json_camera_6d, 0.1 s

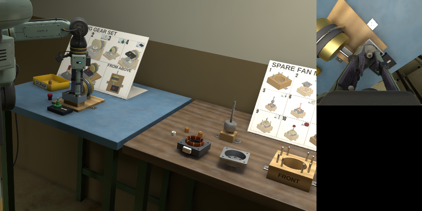R -322 -64 1460, -10 93 35, 27 36 -89, 22. Base. Camera 554, 10 -93 -34
{"arm": {"position": [-0.322, -0.064, 1.460], "rotation": [0.957, -0.002, 0.290, 0.270, 0.364, -0.891], "gripper": 0.022}, "base": [0.000, 0.000, 0.000]}

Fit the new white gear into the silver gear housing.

{"arm": {"position": [-0.331, -0.076, 1.446], "rotation": [0.956, 0.006, 0.292, 0.271, 0.356, -0.894], "gripper": 0.030}, "base": [0.000, 0.000, 0.000]}
